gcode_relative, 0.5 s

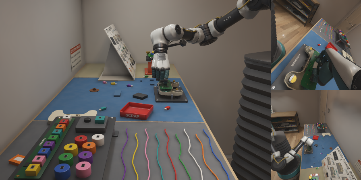R 388 -328 46, -3 1 -100, 52 85 0, 12, tips 17 27 106, 17 64 108, 6 44 66, -10 41 59, -22 41 54. Base. Camera 1012 551 372, -45 -84 -31, -88 48 0

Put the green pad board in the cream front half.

G91 G1 X-0.6 Y0.5 Z-5.3 A0.0 B0.0 C0.0 S9.2
M100 (index) 0.9 1.3 0.8
